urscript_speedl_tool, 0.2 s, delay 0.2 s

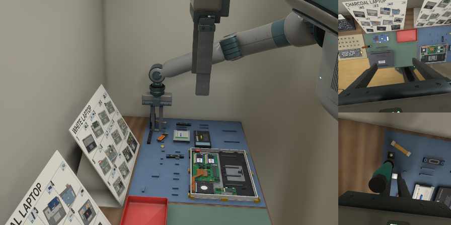R -34 722 1532, 0 100 0, 100 0 -4, 19. L 68 223 715, 0 100 0, 0 0 100, 128. Base. Camera 736, 1 39 92, 100 -3 0

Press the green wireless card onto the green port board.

speedl(in_tool([-0.048, 0.032, -0.107, 0.00, 0.00, 0.00]), a=5) # right
rq_move(226) # right
speedl(in_tool([0.000, 0.000, 0.000, 0.00, 0.00, 0.00]), a=5) # left
rq_move(0) # left
set_base([0.000, 0.000, 0.00])
